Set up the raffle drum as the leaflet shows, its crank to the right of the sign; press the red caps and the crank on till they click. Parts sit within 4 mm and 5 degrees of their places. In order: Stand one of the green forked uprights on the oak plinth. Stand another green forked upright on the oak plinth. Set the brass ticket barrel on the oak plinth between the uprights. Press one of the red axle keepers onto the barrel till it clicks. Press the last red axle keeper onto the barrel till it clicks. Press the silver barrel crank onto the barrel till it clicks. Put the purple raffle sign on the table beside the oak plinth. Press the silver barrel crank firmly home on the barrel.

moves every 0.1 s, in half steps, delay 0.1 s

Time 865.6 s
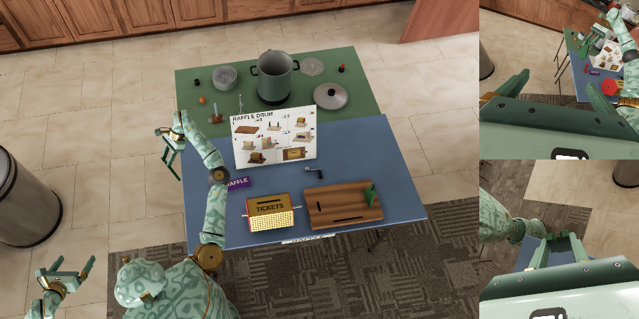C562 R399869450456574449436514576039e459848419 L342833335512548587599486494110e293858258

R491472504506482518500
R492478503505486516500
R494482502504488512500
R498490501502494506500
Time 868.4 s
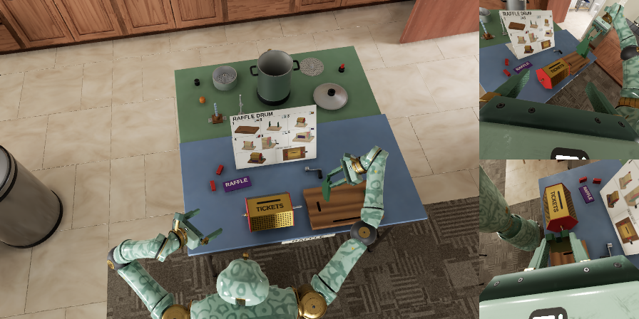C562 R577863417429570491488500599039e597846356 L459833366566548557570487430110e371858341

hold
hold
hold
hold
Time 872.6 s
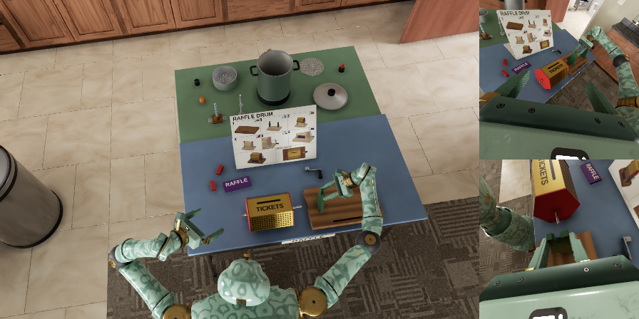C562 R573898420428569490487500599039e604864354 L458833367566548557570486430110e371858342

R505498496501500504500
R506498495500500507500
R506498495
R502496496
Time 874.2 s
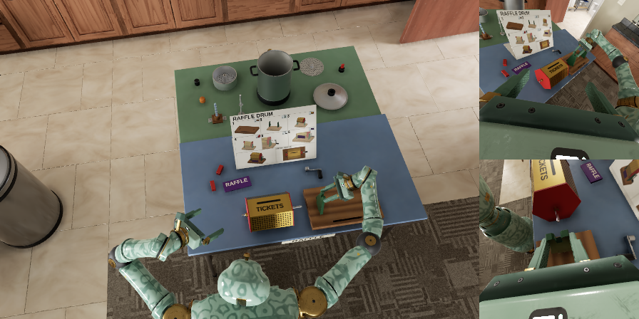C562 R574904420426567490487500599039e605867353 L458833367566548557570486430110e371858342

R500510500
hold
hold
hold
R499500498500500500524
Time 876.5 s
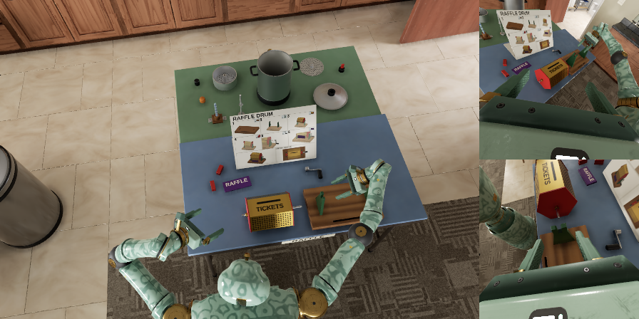C562 R585892421426567490487500599063e597860360 L458833367566548557570486430110e371858342

B476499502
B462498504
B455497505
B457497504
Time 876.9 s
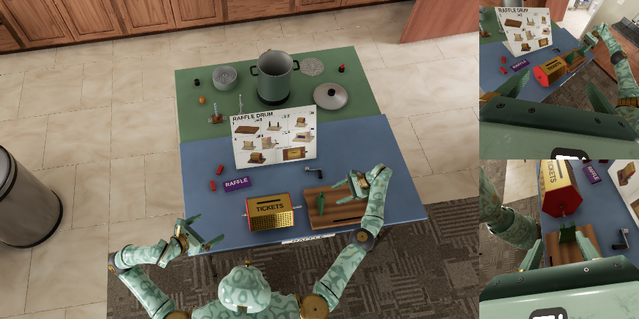C562 R586891411426567490486500599063e598860348 L459833355566548558571486431110e372858327

B469498502
B486500501
hold
hold
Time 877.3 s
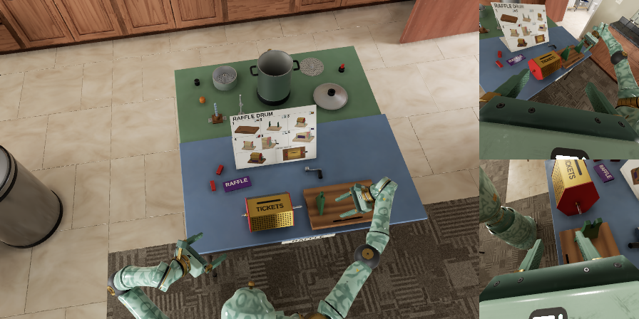C562 R587891401426567489485500599063e599860340 L460833344565548558571487431110e373858318

hold
hold
hold
R500500500
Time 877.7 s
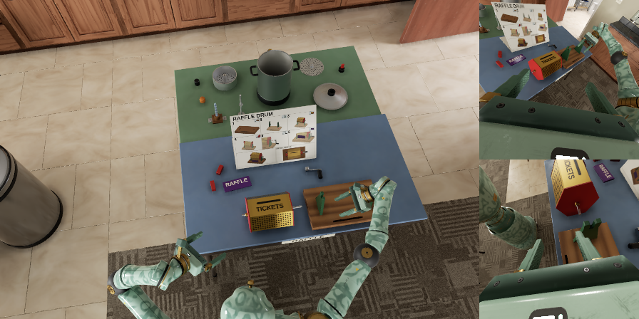C562 R587891401426567489485500599063e599860340 L460833345565548558571486431110e373858318

hold
hold
R488496504501500494477
R471496511500500490500
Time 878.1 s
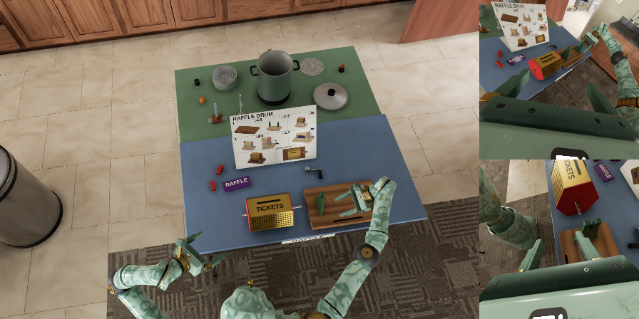C562 R586891401427568489485500599042e599860340 L460833345565548558571486431110e373858318

R453496520503500483500
R437500526505500479500
R421512534504502475500
R411526538504502472500
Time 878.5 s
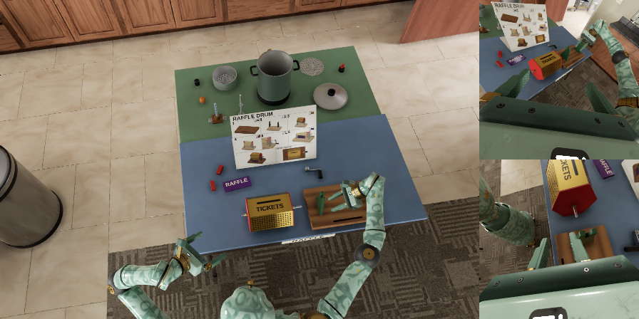C562 R573892407438578491485500599040e598858341 L460833345565548558571486431110e373858318

R410534537504502472500
R419538532504502475500
R432540525505500479500
R443544520504500485500
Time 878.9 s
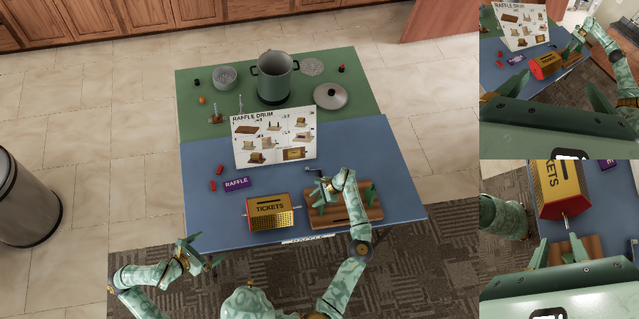C562 R557899413452587493486500599040e591859346 L460833345565548558571486431110e373858318

R456544510503500490500
R469544505501502494500
R481538501
R489532498502500499500
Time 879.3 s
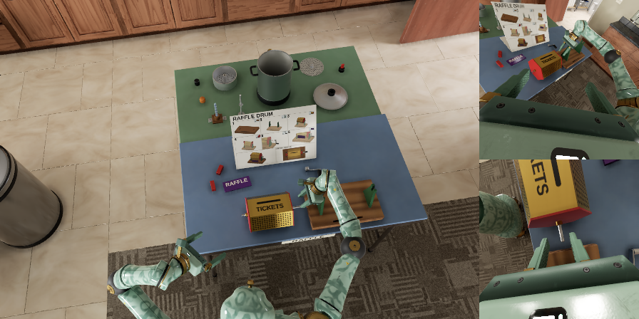C562 R548910415458591494487500599040e588863348 L460833345565548558571486431110e373858318

R495518496
hold
hold
hold
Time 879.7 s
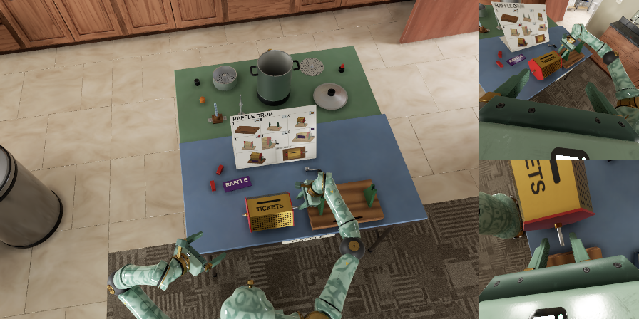C562 R547912415458591495487500599040e589864348 L460833345565548558571486431110e373858318

R497518500500500503500
R493536500
R489544498
R486538498500498500500
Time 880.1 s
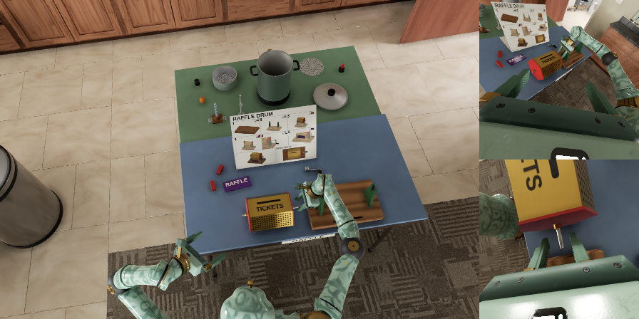C562 R546918415457590494487500599040e588867348 L460833345565548558571486431110e373858318

R488530497
R490522497
R493512498
hold
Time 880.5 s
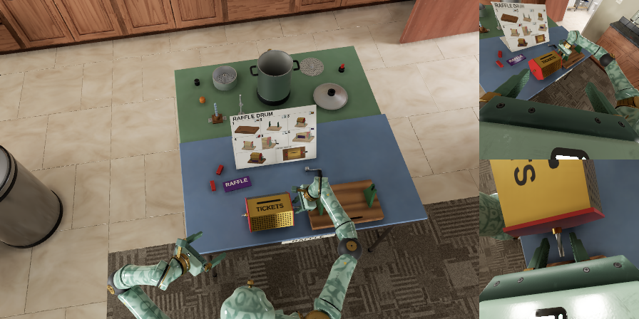C562 R544924415457590494486500599040e588870349 L460833345565548558571486431110e373858318

hold
R502498499500500500460
hold
hold
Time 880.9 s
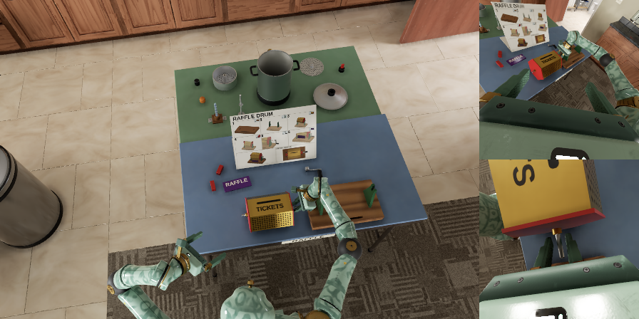C562 R544924415457590494486500599009e587870349 L460833345565548558571486431110e373858318

hold
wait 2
R501498494501504502500
R502498489501510502500
R501498482500516500500
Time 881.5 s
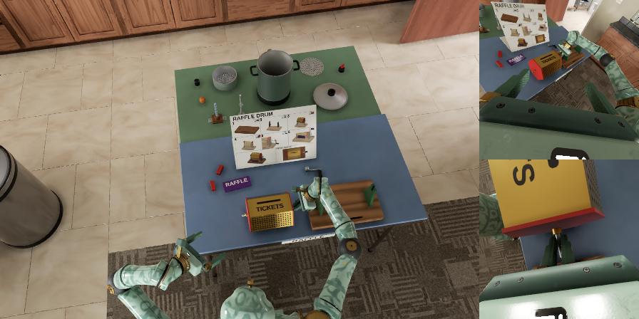C562 R544924414457590495489500599009e590870348 L460833345565548558571486431110e373858318

R501498477500522500500
R500500473500528500500
R501500467500532500500
R497500462500534500500
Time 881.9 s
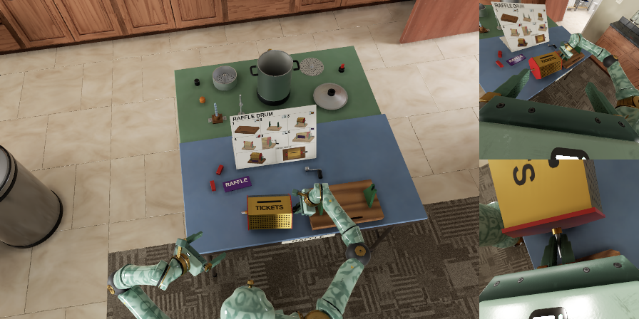C562 R544924409457590504507499600010e599871341 L460833345565548558571486431110e373858318

R494498462498536501500
R493498463498538501500
R489496466501536502500
R488496467501532502500
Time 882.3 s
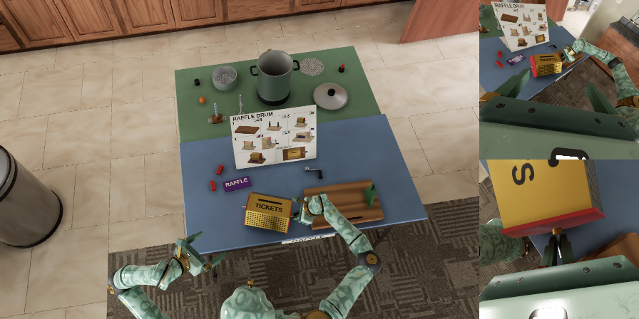C562 R542924401459590514532499595010e606872334 L460833345565548558571486431110e373858318

R489496471500530503500
R489496476498528501500
R489496478500526500500
R490496480500522500500
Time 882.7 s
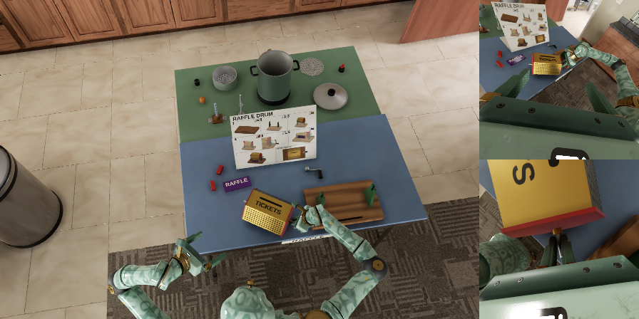C562 R540924395463590522550499587010e610872331 L460833345565548558571486431110e373858318

R491496484500518503500e505492494
R493496488500516503500
R494498489500514500500
hold
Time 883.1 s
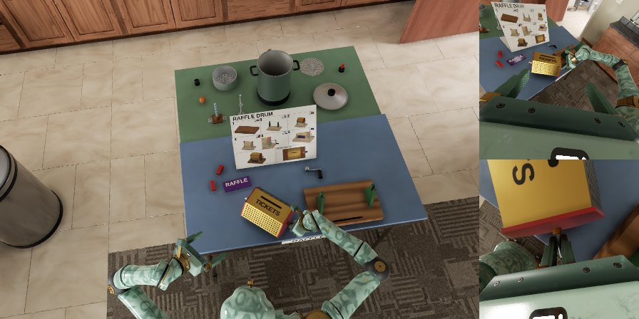C562 R538924393464590525558500581010e610871330 L460833345565548558571486431110e373858318

hold
hold
R499498498500502500531
hold
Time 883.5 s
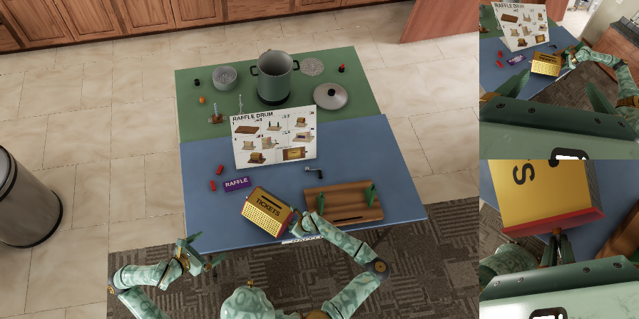C562 R538924392465590526560500580015e610871329 L460833345565548558571486431110e373858318

hold
R502498499
R505486496
R510464493
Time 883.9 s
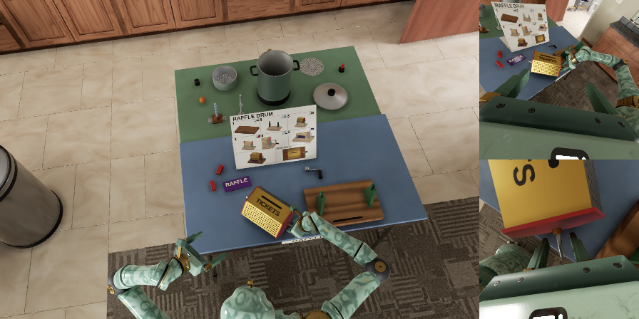C562 R538923392465590526560500580040e611871329 L460833345565548558571486431110e373858318

R517448493498504507500
R524442495493512520500
R528448501488518531495
R529462509485522541500
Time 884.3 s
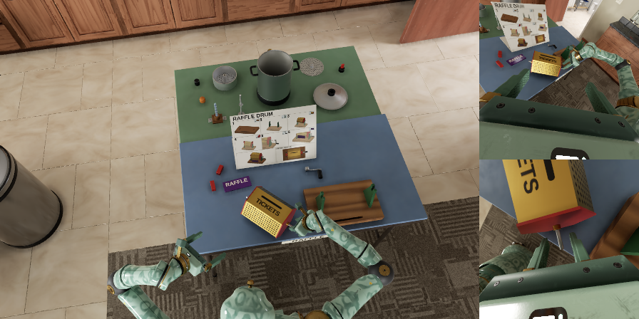C562 R543911391456586525565512575035e615869324 L460833345565548558571486431110e373858318

R526476511482526546500
R523484508481526549500
R518488501483526547500
R515494497483528547500
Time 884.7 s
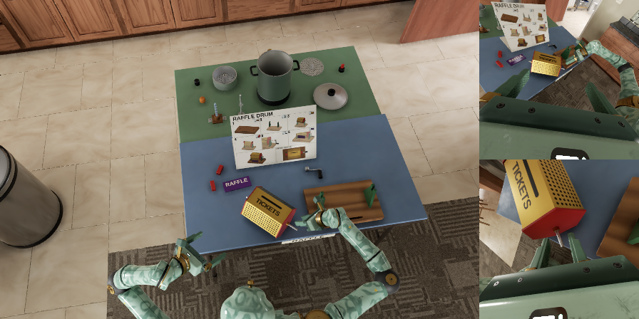C562 R547908393436573524569540560035e619872316 L460833345565548558571486431110e373858318

R511498492483528547500
R510500490483526547500
R510500490483526547500
R511498492483526547500
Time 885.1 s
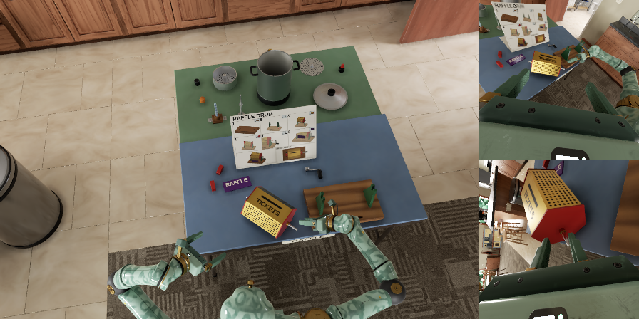C562 R550908392418548532558573537035e623874308 L460833345565548558571486431110e373858318

R509500488483526547500
R505504486483526547500
R504508485485524543500
R501512482485522541500
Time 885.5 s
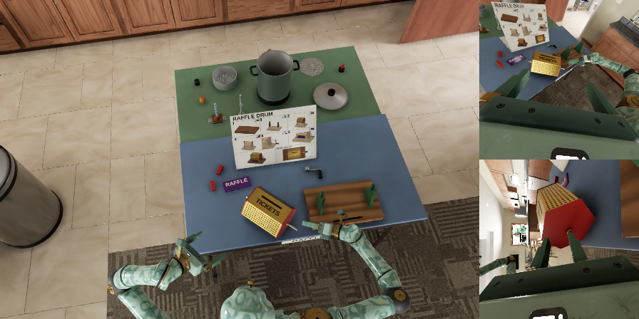C562 R552909389413525543535592518035e625874301 L460833345565548558571486431110e373858318

R497514480487520537500
R497516480488518534500
R496516481490516530500
R496516481490516527500
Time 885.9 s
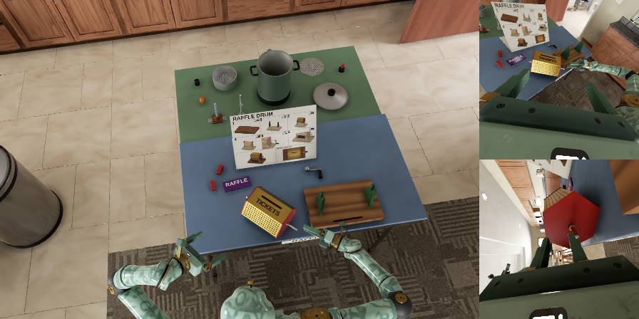C562 R552912386415510552515599507035e625875298 L460833345565548558571486431110e373858318

R492520486492514523500
R489528496493510518500
R485534503496506511500
R484532509
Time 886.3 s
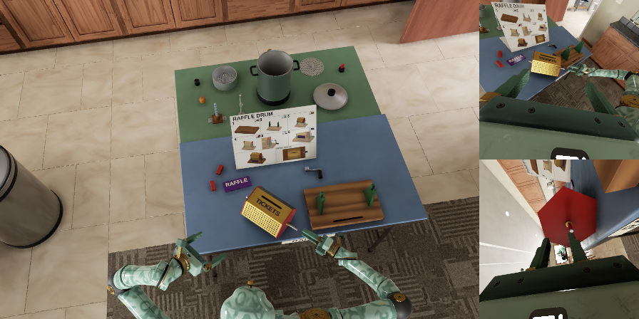C562 R550917384419501559501600500035e625878300 L460833345565548558571486431110e373858318

R486524508
hold
hold
hold
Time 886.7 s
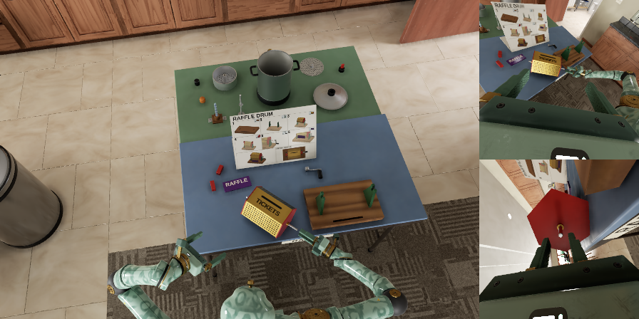C562 R548922385420500560500600500035e624881302 L460833345565548558571486431110e373858318

R482502513e493506520
R467504529
R459502535
R460502530
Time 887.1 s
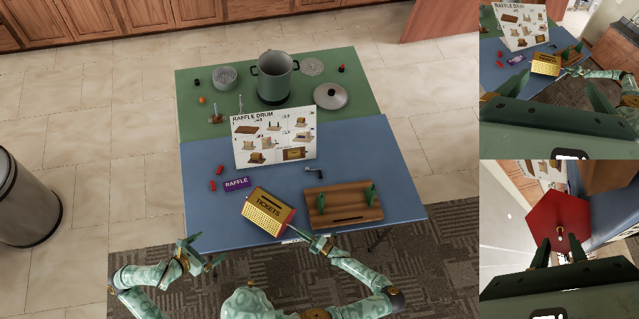C562 R543922389420500559500600500035e622883308 L460833345565548558571486431110e373858318

R465500523
R476498518
R487498510
hold
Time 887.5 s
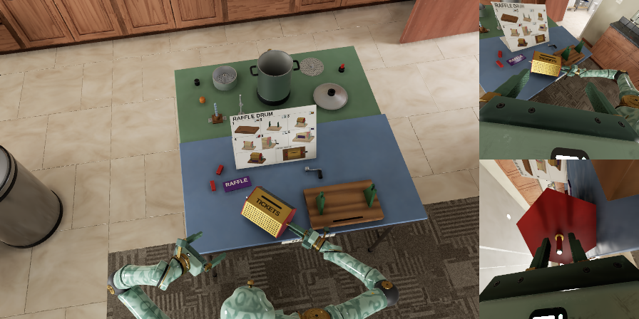C562 R537922394420500559500600500035e619886312 L460833345565548558571486431110e373858318

hold
hold
R502500499500500500464
hold
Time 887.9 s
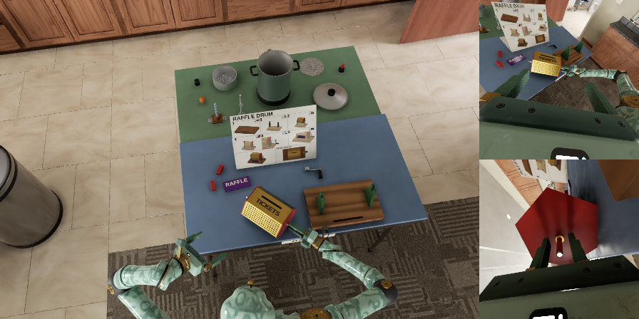C562 R536922394420500560500600500034e619887312 L460833345565548558571486431110e373858318

hold
R499498498
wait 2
R499492498501500502500
R500480500504500505500
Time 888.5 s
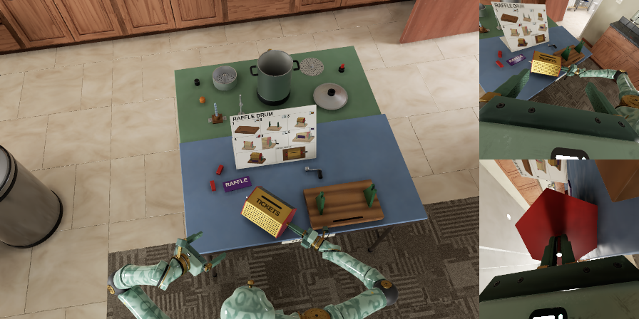C562 R536922394420500560500600500010e619887312 L460833345565548558571486431110e373858318

R500464500
R500448500505500506500
R499442498
R499444498
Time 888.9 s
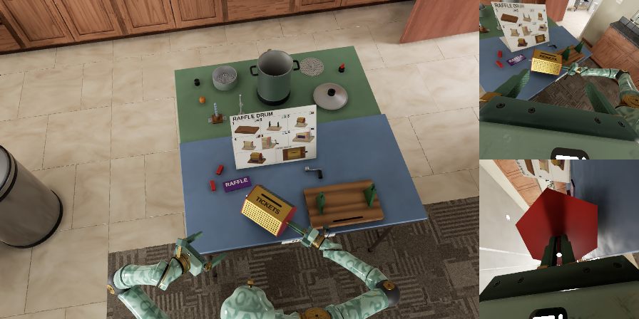C562 R537915394420501560500600499010e621883310 L460833345565548558571486431110e373858318

R499458498
R500474500506500508500
hold
hold
